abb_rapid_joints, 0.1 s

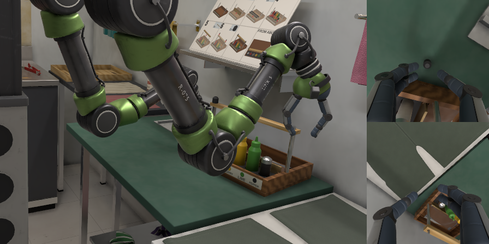R joints -9 31 110 -30 -108 -151, 603 -191 246, 0 0 -100, -79 61 0, 39, tips 0 -29 146, 12 28 147, -12 28 146. L joints 9 15 100 -9 -76 -166, 602 325 62, 0 0 -100, 91 41 0, 36, tips 0 27 145, 12 -26 146, -12 -26 146. Torso joints 608. Base. Camera -209 -854 532, 53 80 -28, 84 -53 10
T_ROB_R: MoveAbsJ [-8.9,30.8,110.4,-29.7,-108.4,-151.1], vmax, fine, tool0;
T_ROB_R: g_MoveTo 39.5;
T_ROB_R: Set_thumb [0.0,-29.0,145.7];
T_ROB_R: Set_index [11.5,27.7,147.0];
T_ROB_R: Set_middle [-11.5,27.5,146.5];
T_ROB_L: MoveAbsJ [9.4,15.2,99.5,-9.5,-75.8,-166.4], vmax, fine, tool0;
T_ROB_L: g_MoveTo 36.3;
T_ROB_L: Set_thumb [0.0,27.1,144.9];
T_ROB_L: Set_index [11.5,-26.1,146.3];
T_ROB_L: Set_middle [-11.5,-26.5,146.5];
Set_torso [608.4];
Set_base [0.0,0.0,0.0];

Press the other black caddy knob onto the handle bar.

T_ROB_R: g_MoveTo 39.3;
T_ROB_R: Set_thumb [0.0,-28.4,145.7];
T_ROB_R: Set_index [11.5,27.6,147.0];
T_ROB_R: Set_middle [-11.5,26.8,146.4];
T_ROB_L: MoveAbsJ [9.3,14.8,98.6,-9.7,-74.3,-166.1], vmax, fine, tool0;
T_ROB_L: g_MoveTo 35.2;
T_ROB_L: Set_thumb [0.0,25.7,144.9];
T_ROB_L: Set_index [11.5,-25.2,146.3];
T_ROB_L: Set_middle [-11.5,-25.0,146.4];
Set_base [0.0,-0.1,0.0];
